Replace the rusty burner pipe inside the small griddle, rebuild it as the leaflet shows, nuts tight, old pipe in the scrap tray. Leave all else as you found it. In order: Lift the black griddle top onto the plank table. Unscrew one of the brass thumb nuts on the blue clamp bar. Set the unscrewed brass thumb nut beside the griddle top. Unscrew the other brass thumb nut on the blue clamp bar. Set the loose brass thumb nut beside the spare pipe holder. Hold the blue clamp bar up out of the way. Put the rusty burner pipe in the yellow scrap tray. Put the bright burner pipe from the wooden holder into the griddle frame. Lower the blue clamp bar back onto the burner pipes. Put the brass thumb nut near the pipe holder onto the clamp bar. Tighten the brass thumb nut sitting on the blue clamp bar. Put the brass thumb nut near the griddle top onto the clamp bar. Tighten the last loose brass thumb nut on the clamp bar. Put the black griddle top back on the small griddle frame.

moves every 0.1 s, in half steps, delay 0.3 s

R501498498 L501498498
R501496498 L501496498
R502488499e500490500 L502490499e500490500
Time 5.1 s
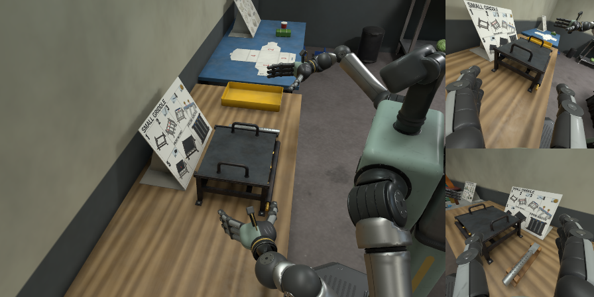C538 R561663579412515455454490588126t500425645i523574647m500574647r477574647e675684564 L516680409485529594596484521126t500576645i523426647m500426647r477426647e587696312

R502476499e500478500 L502478499e500478500
R501466498e500466500 L501468498e500468500
R501460498e500460500 L501460498e500462500
R501452498e499456502 L502452499e498458499
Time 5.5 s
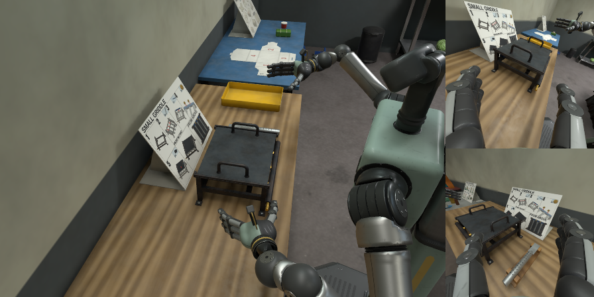C538 R561661579412515455454490588126t500425645i523574647m500574647r477574647e675683564 L516679409485529594596484521126t500576645i523426647m500426647r477426647e587695312

R502450499e499456502 L502450499e496458499
R502452499e499456502 L501452498e496458499
R501456498e500458500 L501456498e498458501
R501456498e500458500 L501458498e500458500
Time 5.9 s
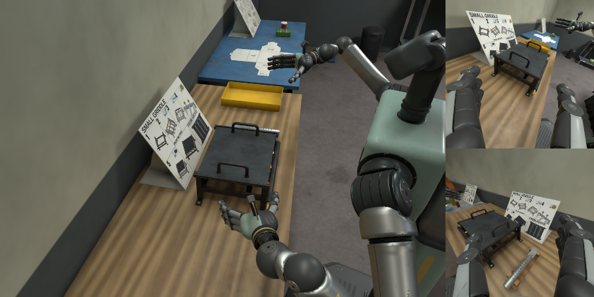C538 R561650579412515455454490588126t500425645i523574647m500574647r477574647e674673564 L516668409485529594596483521126t500576645i523426647m500426647r477426647e586684312

R501456498e500458500 L501458498e500458500
R501458498e500460500 L502460499e500458500
R501458498e500460500 L502460499e500460500
R502460499e500460500 L501460498e500460500
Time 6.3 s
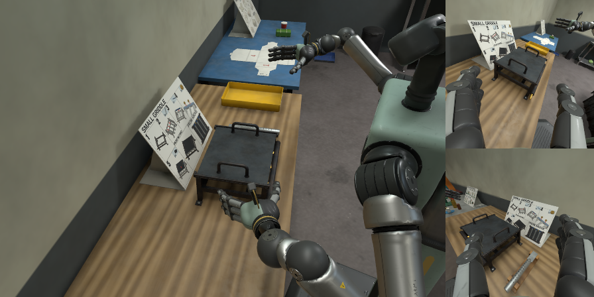C538 R561642579412515455454490588126t500425645i523574647m500574647r477574647e674666564 L516660409485529594596483521126t500576645i523426647m500426647r477426647e586678312

R502456499e500458500 L501456498e500458500
R501456498e500458500 L501456498e500458500
R501456498e500458500 L502456499e500458500
R501456498e500458500 L502458499e500458500
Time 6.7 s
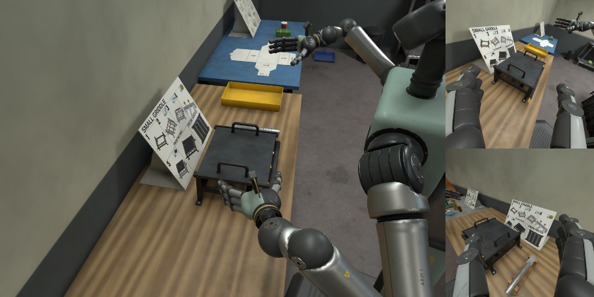C538 R561632579412515455454490588126t500425645i523574647m500574647r477574647e674654564 L516650409485529594596483521126t500576645i523426647m500426647r477426647e586666312

R501456498e500458500 L501458498e500458500
R501456498e500458500 L501458498e500458500
R504456499e500458500 L501456498e500458500
R504460499e500460500 L501460498e500458500
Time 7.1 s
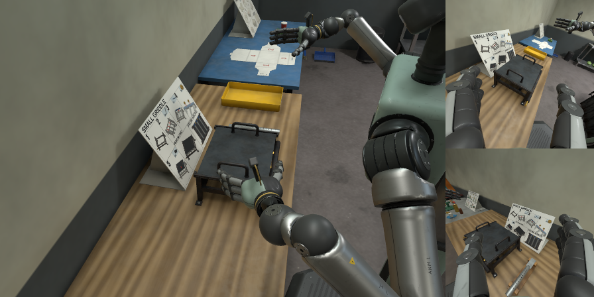C538 R561623579412515455454490588126t500425645i523574647m500574647r477574647e674645564 L516640409485529594596484521126t500576645i523426647m500426647r477426647e586657312

R501460498e500460500 L501460498e500460500
R501458498e500458500 L502458499e500460500
R501462498e500460500 L502464499e502460501
R501472498e501466498 L501474498e507464502
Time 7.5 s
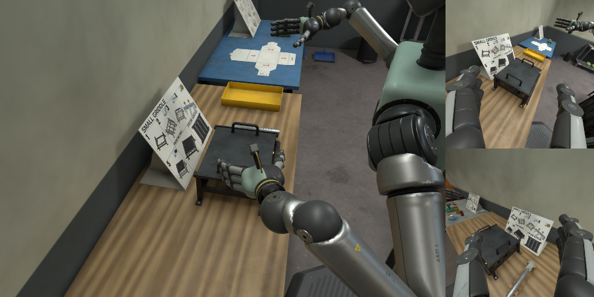C538 R561614579412515455454490588126t500425645i523574647m500574647r477574647e674636564 L516631409485529594596484521126t500576645i523426647m500426647r477426647e586648312

R501484498e501480498 L501484498e504478501
hold
hold
hold
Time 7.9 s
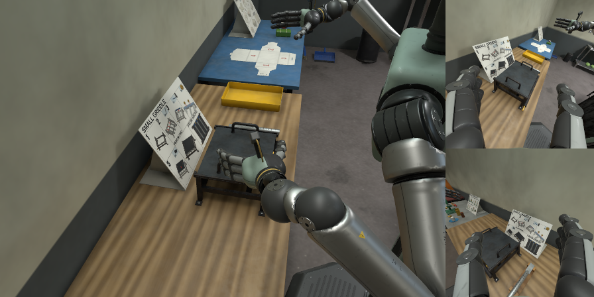C538 R561608579412515455454490588126t500425645i523574647m500574647r477574647e675630564 L516626409485529594596484521126t500576645i523426647m500426647r477426647e587642312

hold
hold
B499500502
B497497513
B493494531
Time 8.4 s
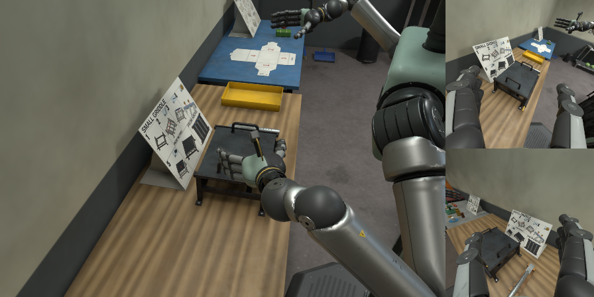C538 R561608579412515455454490588126t500425645i523574647m500574647r477574647e675629564 L516626409485529594596484521126t500576645i523426647m500426647r477426647e587641312

B490491547
B488489556
B487488557
B488489553
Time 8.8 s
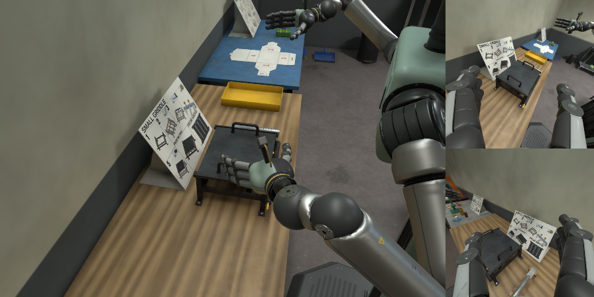C538 R554608575415515450448491585126t500425645i523574647m500574647r477574647e671629566 L520626402479529593595483527126t500576645i523426647m500426647r477426647e594641310

B491492541
B495495524
hold
hold
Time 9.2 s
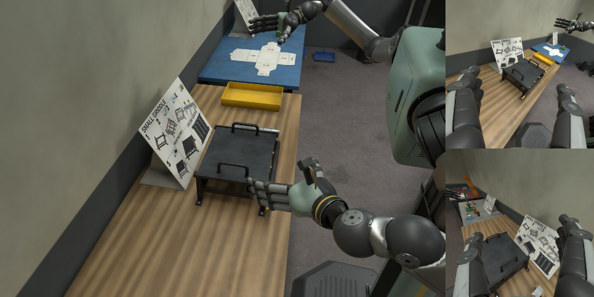C538 R539608562424515437435490576126t500425645i523574647m500574647r477574647e654629572 L534625386464529589589484542126t500576645i523426647m500426647r477426647e621641307

hold
hold
hold
hold
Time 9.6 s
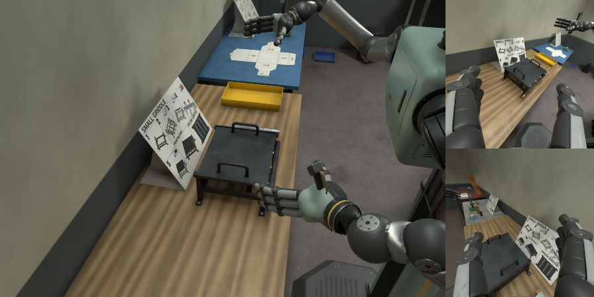C538 R536608560426515435433491574126t500425645i523574647m500574647r477574647e650629574 L535626384462529588588483544126t500576645i523426647m500426647r477426647e628641307

hold
hold
hold
hold
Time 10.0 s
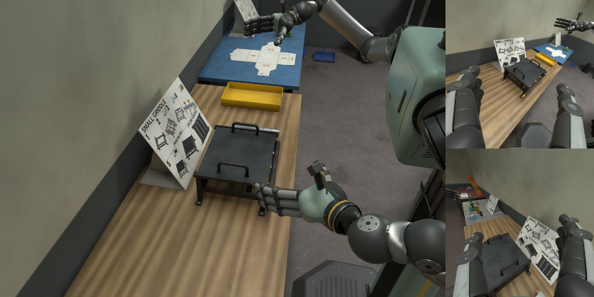C538 R536608560426515435433490574126t500425645i523574647m500574647r477574647e650629574 L535625384462529588588484544126t500576645i523426647m500426647r477426647e628641308

R500516485507502496500t500503500i500497500m500497500r500497500 L490502515500504506500t500496500i500504500m500504500r500504500
R495534470517504493500t500507500i500493500m500493500r500493500 L477508534500508515500t500493500i500507500m500507500r500507500
R490550457524506489500t500509500i500491500m500491500r500491500 L463512552500512521500t500490500i500509500m500509500r500509500
R487562448527508486500t500510500i500490500m500490500r500490500 L452514564500514527500t500490500i500510500m500510500r500510500
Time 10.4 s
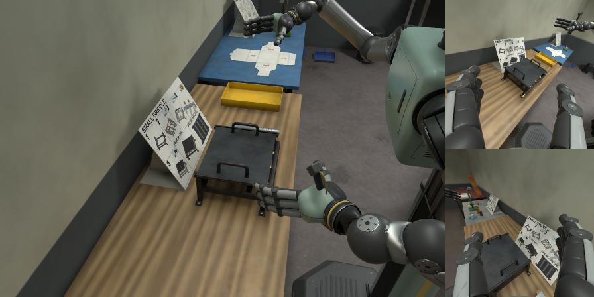C538 R536608560426515435433490574126t500425645i523574647m500574647r477574647e650629574 L535626384462529588588484544126t500576645i523426647m500426647r477426647e628641307

R488566445529508485500t500509500i500490500m500490500r500490500 L449516569498516530500t500491500i500510500m500510500r500510500
R490568443532508487500t500508499i500490499m500490499r500490499 L448516571498516530500t500492500i500511500m500511500r500511500
R490568443532510487500t500506499i500489499m500489499r500489499 L450514571498516530500t500494500i500511500m500511500r500511500
R488568445531510485500t500506500i500489500m500489500r500489500 L453514566500514529500t500494500i500511500m500511500r500511500
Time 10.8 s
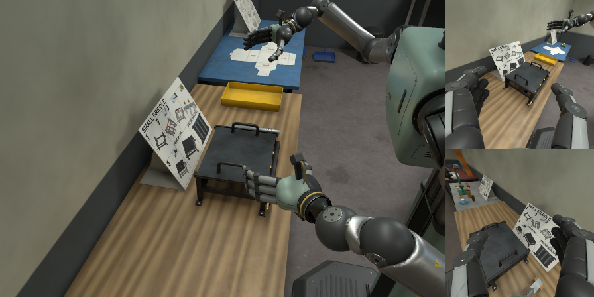C538 R533623549425536445436482575106t500437646i523560647m500560647r477560647e651630573 L524629399468523592594502533106t500563645i523440647m500440647r477440647e613639305

R488568443531508485500t500507500i500489500m500489500r500489500 L461512553500510523500t500493500i500511500m500511500r500511500
R488566443531508485500t500508499i500489500m500489500r500489500 L471508538497508524500t500492499i500511500m500511500r500511500e449486502
R490566445529508485500t500509499i500489500m500489500r500489500 L487502520488512553500t500491499i500511500m500511500r500511500e470480496
R489562449528508488500t500510500i500489500m500489500r500489500 L499498504479516585500t500491500i500512500m500512500r500512500
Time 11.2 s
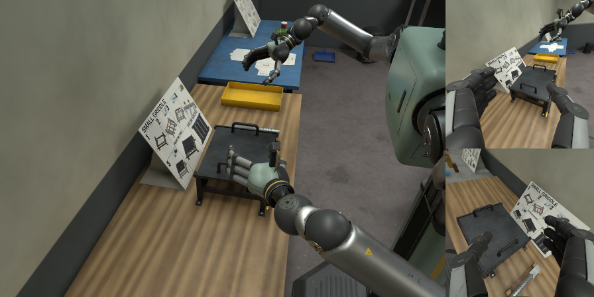C538 R530637539427554459438473574088t500443645i523549646m500549646r477549646e651628574 L515632412473518595595520523088t500557646i523452647m500452647r477452647e599636304

R492552457524506491500t500510500i500488500m500488500r500488500 L504498499475518599500t500490500i500512500m500512500r500512500
R494536466523500493500t500510500i500495500m500495500r500495500 L504498499473518602500t500490500i500505500m500505500r500505500
R499520482541472505500t500510500i500495500m500495500r500495500 L502498499473518602500t500490500i500505500m500505500r500505500
R500506494561440516500t500510500i500497500m500497500r500497500 L502500499471518602500t500490500
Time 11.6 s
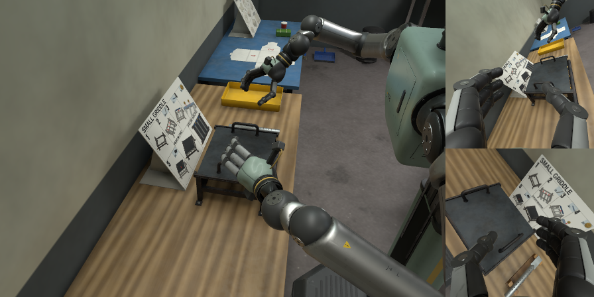C538 R526653526431569478440463570062t500454645i523534647m500534647r477534647e637627575 L512633416475517595571571506062t500546645i523467647m500467647r477467647e592631303

R504500501570426517500t500511500i500497500m500497500r500497500 L504498499472518604500t500489500e495468489
R502496501570424519500t500511498i500494499m500494499r500494499 L504498501473518602500t500489498i500507499m500507499r500507499
R502498499570422519500t500501500i500499500m500499500r500499500 L504498501473518602500t500499500i500501500m500501500r500501500
R502500499570422519500t500501500 L502498499473518602500t500499500
